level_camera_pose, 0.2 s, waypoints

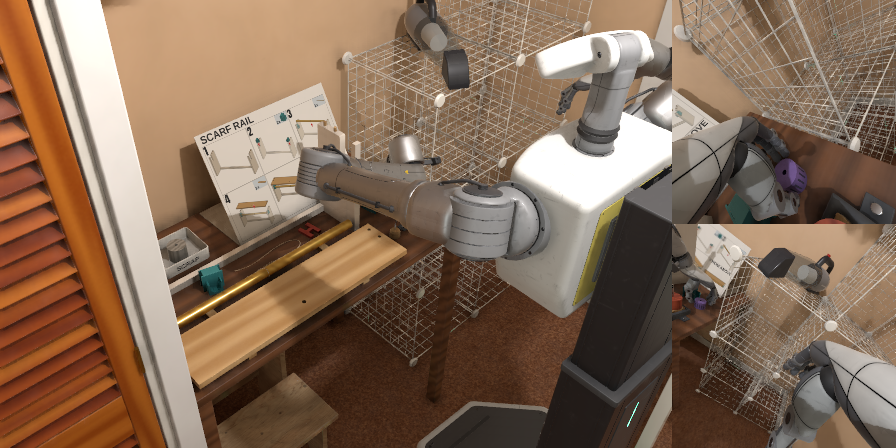R 635 867 1504, 0 100 0, -63 0 77, 104, tips 9 -10 133, 25 112 135, 7 113 135, -11 113 131. L 150 1077 1463, 0 100 0, 25 0 -97, 52, tips 13 -19 134, 25 -86 136, 7 -88 135, -12 -88 132. Base. Camera 1107, -1 63 78, 100 1 0
R659717626500600500437500577104t500500500i500500500m500500500r500500500 L538769616500600500525500403052t500500500i500500500m500500500r500500500 B500500500

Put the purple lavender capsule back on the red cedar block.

L537770616500600500525500403057t499505500i501499500
